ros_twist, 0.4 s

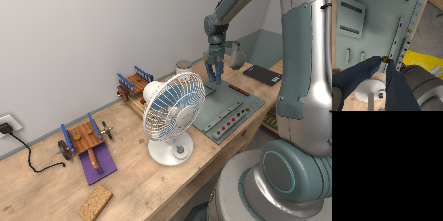R 390 -336 200, -24 4 -97, -96 16 25, 17. Base. Camera 131 303 658, 49 -52 -70, -75 -66 -4

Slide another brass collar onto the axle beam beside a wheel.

twist: {linear: {x: 0.179, y: 0.203, z: 0.072}, angular: {x: 0.01, y: 0.03, z: 0.01}}
gripper: {position: 0.013}
cmd_vel: {linear: {x: 0.000, y: 0.000}, angular: {z: 0.000}}
